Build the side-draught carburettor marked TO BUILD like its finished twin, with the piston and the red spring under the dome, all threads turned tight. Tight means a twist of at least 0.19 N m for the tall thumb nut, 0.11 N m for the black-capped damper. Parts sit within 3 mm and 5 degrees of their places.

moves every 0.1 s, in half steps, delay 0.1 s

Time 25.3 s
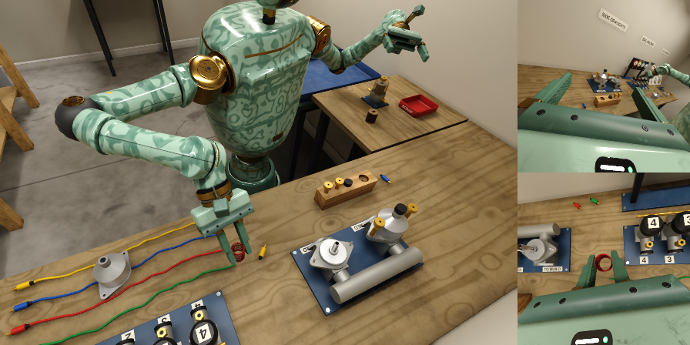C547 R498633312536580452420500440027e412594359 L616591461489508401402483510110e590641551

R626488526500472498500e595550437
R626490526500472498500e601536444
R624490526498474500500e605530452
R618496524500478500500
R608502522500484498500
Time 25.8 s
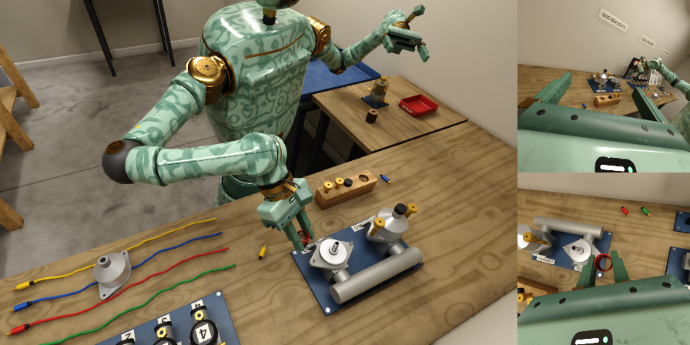C547 R532631319546580462437499422027e439604345 L616591461489508401402483510110e591641551

R582512517500492498500
R552522511
R526526506500498498500
R508522502
R500512500
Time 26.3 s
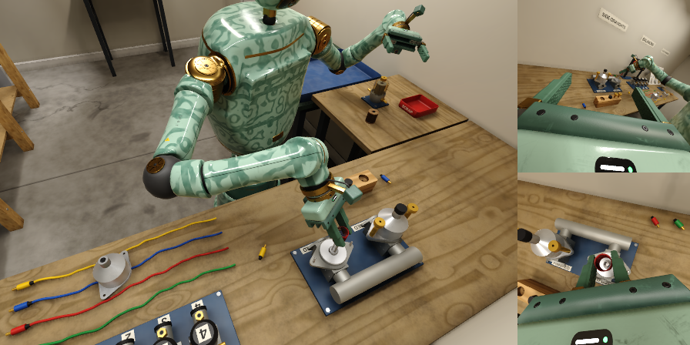C547 R549635323549580466442500418027e451608343 L617591461489508401402483510110e591641551

hold
R498500500
hold
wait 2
R498516502
R498534504498500500500
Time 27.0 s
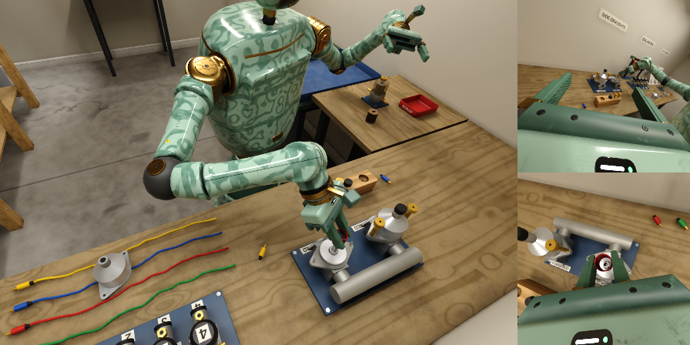C547 R549637323549580466442500418027e450609344 L617591461489508401402483510110e591641551

R500542502
R500540500
R500530500
R498520502
R498516502
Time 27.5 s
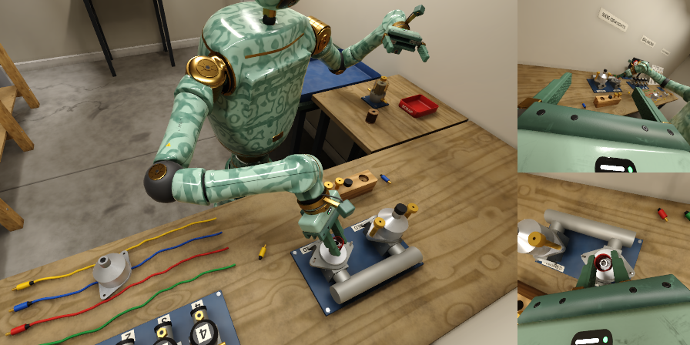C547 R549646323549580465443500418027e449613345 L617591461489508401402483510110e591641551

R500514500
R500508500
hold
hold
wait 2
R498502500500502500525
